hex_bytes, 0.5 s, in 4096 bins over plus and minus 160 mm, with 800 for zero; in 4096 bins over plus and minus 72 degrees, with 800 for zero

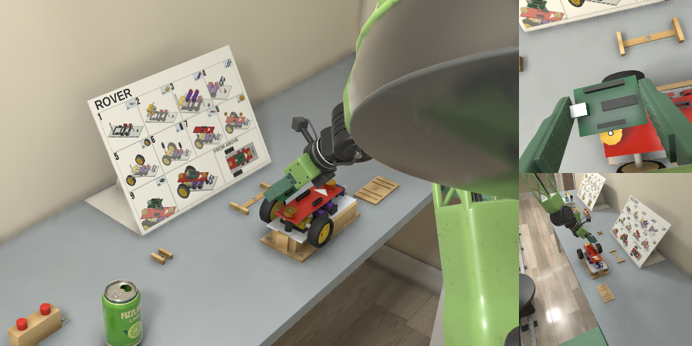R 79 863 1331, -52 77 37, 59 1 81, 67. Base. Camera 1794, 2 53 85, 100 -4 0

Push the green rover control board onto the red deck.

66BAEE7CF7DA7F8823741800800800
